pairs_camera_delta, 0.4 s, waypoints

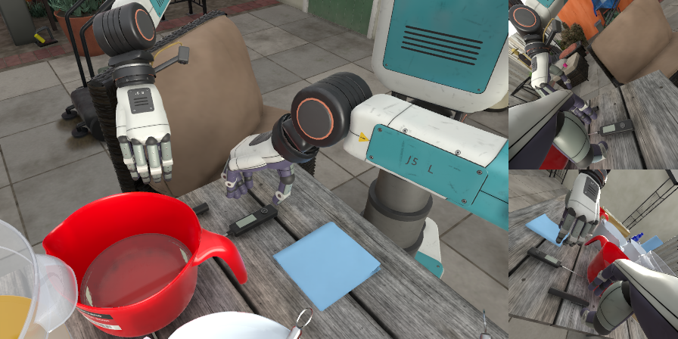R -157 -7 643, -2 77 63, 32 60 -73, 33, tips 15 24 122, 21 72 123, 4 71 123, -12 72 120, -28 74 107. L 12 33 610, 2 76 65, 83 35 -43, 42, tips 15 -19 122, 21 -76 123, 4 -77 123, -12 -77 120, -28 -78 107. Camera 525, -1 -76 -65

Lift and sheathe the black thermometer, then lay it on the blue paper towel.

R: position x=+34 y=+59 z=+33 rotation rx=-0.1 ry=-11.7 rz=-9.6 grip=+1 thumb thumb_x=+0 thumb_y=+0 thumb_z=+0 index index_x=+0 index_y=+0 index_z=+0 middle middle_x=+0 middle_y=+0 middle_z=+0 ring ring_x=+0 ring_y=+0 ring_z=+0 little little_x=+0 little_y=+0 little_z=+0 | L: position x=+1 y=+18 z=+65 rotation rx=+0.3 ry=+19.9 rz=+16.8 grip=+1 thumb thumb_x=+0 thumb_y=+0 thumb_z=+0 index index_x=+0 index_y=+0 index_z=+0 middle middle_x=+0 middle_y=+0 middle_z=+0 ring ring_x=+0 ring_y=+0 ring_z=+0 little little_x=+0 little_y=+0 little_z=+1
